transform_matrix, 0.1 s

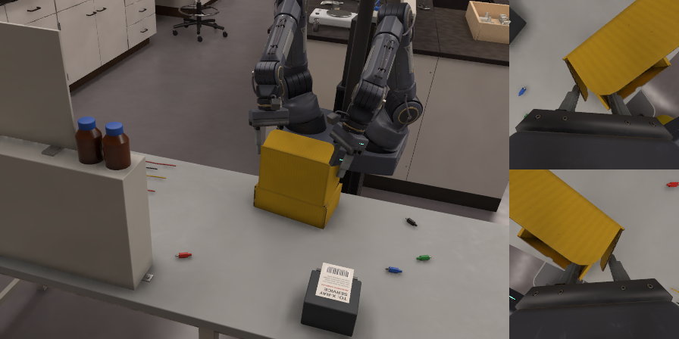R 514 -102 178, 25 19 -95, 66 -75 2, 53. L 513 105 177, 24 -20 -95, -67 -74 -2, 53. Base. Camera 1692 367 893, -78 -34 -53, -43 90 5
right matrix: 0.710 0.659 0.250 0.514 0.631 -0.752 0.192 -0.102 0.314 0.021 -0.949 0.178; gripper: 0.053
left matrix: 0.703 -0.669 0.241 0.513 -0.640 -0.743 -0.197 0.105 0.311 -0.016 -0.950 0.177; gripper: 0.053
base: 0.000 0.000 0.000

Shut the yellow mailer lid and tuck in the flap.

right matrix: 0.598 0.780 0.184 0.511 0.755 -0.625 0.197 -0.101 0.269 0.022 -0.963 0.179; gripper: 0.052
left matrix: 0.590 -0.789 0.172 0.510 -0.762 -0.615 -0.203 0.103 0.266 -0.012 -0.964 0.177; gripper: 0.052
